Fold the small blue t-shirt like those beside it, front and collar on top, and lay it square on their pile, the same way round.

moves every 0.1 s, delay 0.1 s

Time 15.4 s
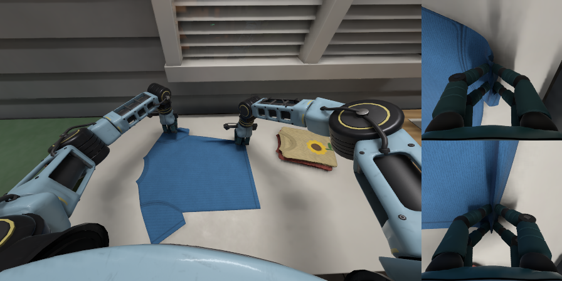C552 R534640356500600505496495600000t519495631i519511632m481508632r481491632e570553293 L448636371500600505497495600000t518506632i519490632m481493632r481509632e412579300 E508552

R501488492506500501500r500537472 L501473481506500500500
R502489491506500501500e517490495 L501474477506500500500
R501489490506500501500e518492494 L501476473506500500500
R501489490507500500500e518492493 L501479469506500500500
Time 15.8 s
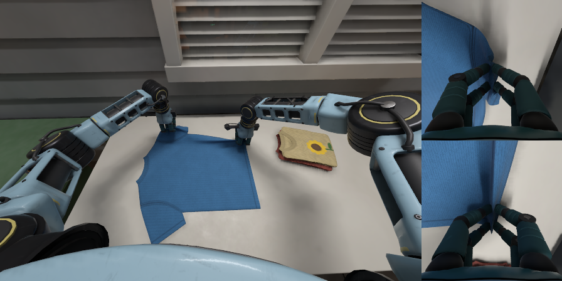C552 R534637354499599512496488599000t519495631i519511632m481508632r481492632e575548292 L448628365500599513497487599000t518506632i519490632m481493632r481509632e405578297 E508552

R501490489507500500500 L502481466507500500500
R501492488507500500500 L502483464507500500500
R500493487507500501500 L502486462506500500500i500539472
R501495486507500501500e515494493 L502490461506500500500
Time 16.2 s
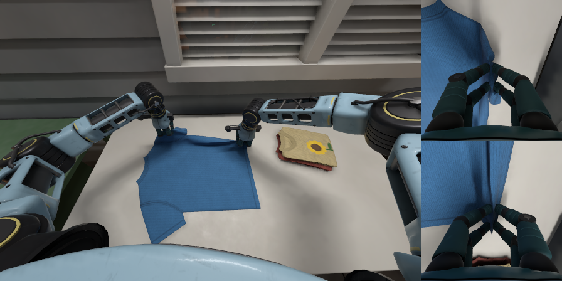C552 R534634351499598520496480598000t519495631i519511632m481508632r481492632e580545290 L448622355499598521497479598000t518506632i519490632m481493632r481509632e396576291 E508552

R501496486506500501500e515497493 L502494460506500500500
R501498486506500500500e515500493 L502497460506500500500
R500499486506500500500e511501495 L502500460506500501500
R500500487507500500500e511502495 L502504460506500500500
